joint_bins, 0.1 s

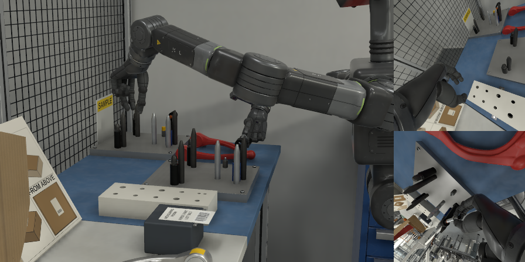R joints 51 76 -57 114 -55 52 -77, 402 -181 126, 2 100 1, 18 1 -98, 3, tips 16 38 124, 24 57 125, 6 55 125, -11 43 56, -22 42 51. L joints 111 37 -89 62 107 -70 -15, 633 217 283, 0 0 -100, -76 65 0, 32, tips 15 -23 124, 24 -70 126, 6 -71 125, -10 -40 66, -21 -39 59. Torso joints 254. Base. Camera 157 1599 562, 21 -95 -23, -98 -22 0

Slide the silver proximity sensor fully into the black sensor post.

128 126 128 126 129 130 127 0 128 128 128 128 128 128 128 128 128 128 128 128 128 128 128 128 128 128 128 128 128 128 84 128 128 128 128 128 128 128 128 128 128 128 128 128 128 128 128 128 128 128
